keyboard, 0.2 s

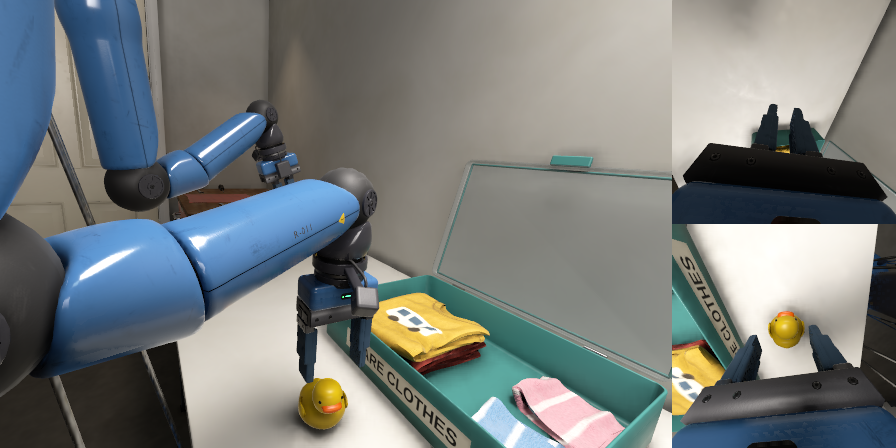R 13 278 379, 0 100 0, -89 0 -46, 68. L -115 139 826, 29 94 17, 81 -34 48, 20. Base. Camera 1169, 1 22 97, 100 -6 0

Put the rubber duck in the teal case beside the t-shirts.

R> a2 f9 e3
